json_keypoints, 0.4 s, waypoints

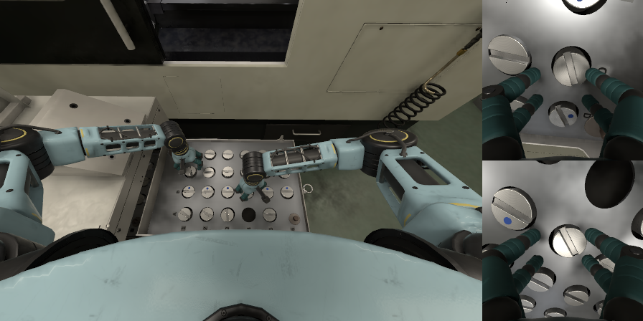R 314 -36 64, -1 -1 -100, -56 83 0, 49, tips 18 -32 131, 19 33 131, -19 32 131, -19 -33 131. L 427 220 64, 1 0 -100, -14 99 0, 50, tips 19 33 131, 19 -33 131, -19 -33 131, -19 33 131. Base. Head 0 62. Camera 117 3 697, 47 0 -88, 0 -100 0
{"right": {"points": [314.6, -35.4, 184.3, 333.2, -65.0, 64.4, 294.6, -7.5, 64.2], "thumb": [18.4, -32.5, 130.9], "index": [18.6, 33.0, 131.2], "middle": [-18.6, 32.5, 130.9], "ring": [-18.6, -32.8, 130.8]}, "left": {"points": [426.2, 220.2, 184.4, 422.2, 254.6, 64.3, 432.2, 185.7, 64.5], "thumb": [18.7, 33.2, 130.9], "index": [18.6, -32.7, 131.0], "middle": [-18.6, -32.8, 131.1], "ring": [-18.6, 32.9, 131.2]}, "base": [0.0, 0.0, 0.000], "head": [0.000, 1.083]}

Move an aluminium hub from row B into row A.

{"right": {"points": [314.2, -25.4, 159.4, 341.3, -47.0, 39.3, 285.9, -3.6, 39.6], "thumb": [18.4, -33.4, 130.9], "index": [18.6, 33.6, 131.2], "middle": [-18.6, 32.9, 130.9], "ring": [-18.6, -32.7, 130.9]}, "left": {"points": [412.9, 231.2, 159.2, 405.5, 265.6, 39.1, 420.0, 196.4, 39.2], "index": [18.6, -32.9, 131.1], "middle": [-18.6, -33.3, 131.1], "ring": [-18.6, 33.3, 131.2]}, "base": [-0.2, -0.1, 0.000]}
